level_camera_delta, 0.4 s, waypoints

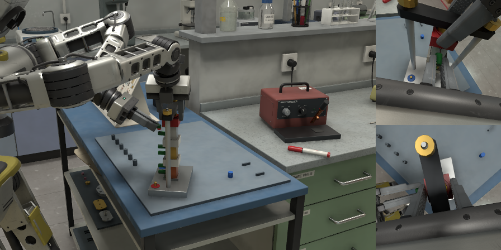R -45 384 1127, 5 92 38, 99 0 -13, 44. L -96 418 1135, 85 51 -12, -13 -2 -99, 10. Base. Camera 607, 0 34 94, 100 0 0

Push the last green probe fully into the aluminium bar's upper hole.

R499506500499500501491 L516500498500500499496 B500500500
